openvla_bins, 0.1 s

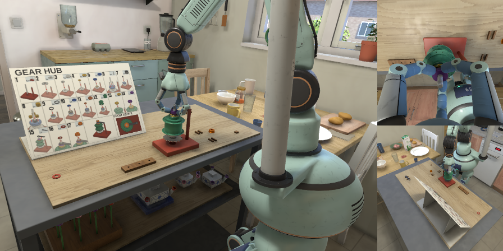R -53 -43 910, -8 92 39, 99 2 16, 22, tips 0 -18 130, 17 1 130, -16 16 131. Base. Camera 466, 8 -92 -39

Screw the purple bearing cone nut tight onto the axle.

128 128 128 128 128 128 48 128 126 128 129 129 128 127 130 128 128 128 128
